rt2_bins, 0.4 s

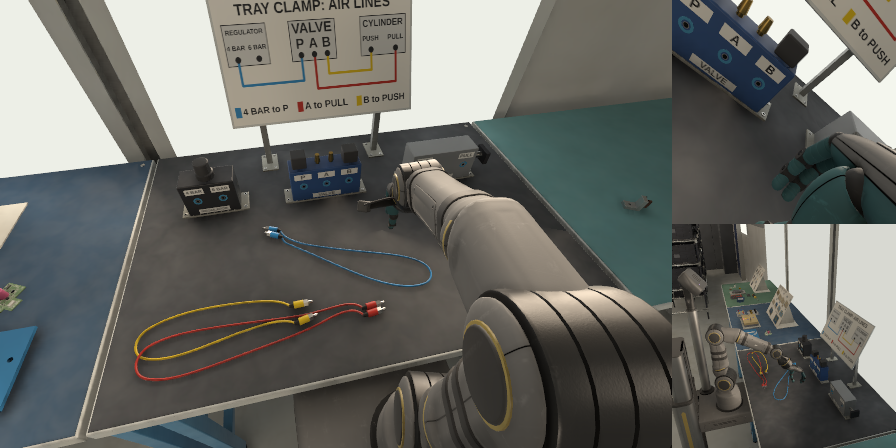R 432 -65 63, 0 0 -100, 96 -29 0, 29, tips 13 19 104, 18 60 105, 4 60 105. Base. Head -12 49. Camera 15 143 555, 64 -14 -75, -21 -98 0

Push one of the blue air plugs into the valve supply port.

0 127 126 128 127 128 120 163 128 128 128 128 128 128 128 128 128 128 128 128 128 128
